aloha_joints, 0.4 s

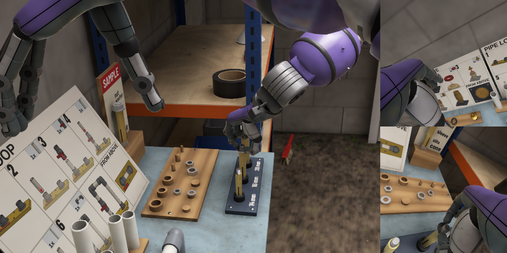R joints 83 99 -80 123 -139 70 -83, 376 -494 87, 1 -2 -100, 56 -83 2, 10, tips 18 29 107, 18 63 108, 6 45 64, -10 42 58. L joints 141 11 -78 63 -104 94 -130, 602 4 448, 0 0 -100, -100 0 0, 96, tips 15 12 123, 21 -106 124, 4 -106 125, -13 -107 122. Torso joints 435. Base. Camera 527 356 597, -4 -89 -45, -99 8 -7
[2.464, 0.185, -1.354, 1.093, -1.824, 1.640, -2.263, 1.00, 0.015, 0.012, 0.123, 0.021, -0.106, 0.124, 0.004, -0.106, 0.125, -0.013, -0.107, 0.122, 1.456, 1.723, -1.391, 2.150, -2.429, 1.216, -1.441, 0.11, 0.018, 0.029, 0.107, 0.018, 0.063, 0.108, 0.006, 0.045, 0.064, -0.010, 0.042, 0.058, 0.435, 0.000, 0.000, 0.000]

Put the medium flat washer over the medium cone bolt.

[2.464, 0.185, -1.354, 1.092, -1.824, 1.640, -2.263, 1.00, 0.015, 0.012, 0.123, 0.021, -0.106, 0.124, 0.004, -0.106, 0.125, -0.013, -0.107, 0.122, 1.456, 1.722, -1.391, 2.150, -2.428, 1.217, -1.441, 0.11, 0.018, 0.028, 0.107, 0.018, 0.064, 0.108, 0.006, 0.045, 0.064, -0.010, 0.041, 0.058, 0.435, 0.000, 0.000, 0.000]
